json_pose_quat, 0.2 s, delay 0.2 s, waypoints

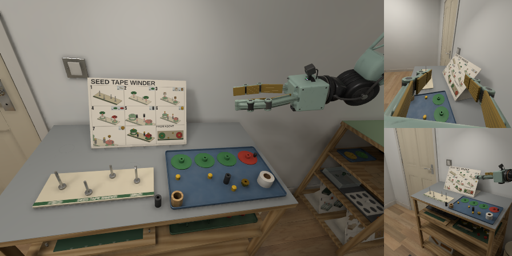R 621 -545 318, 92 -30 -26, -32 -95 -2, 110. Base. Camera 908 -19 560, -20 -80 -56, -98 17 10
{"arm": {"position": [0.621, -0.545, 0.318], "rotation": [0.090, 0.783, -0.135, 0.601], "gripper": 0.110}, "base": [0.000, 0.000, 0.000]}

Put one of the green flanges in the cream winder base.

{"arm": {"position": [0.642, -0.557, 0.208], "rotation": [0.025, 0.855, -0.048, 0.516], "gripper": 0.048}, "base": [0.000, 0.000, 0.001]}
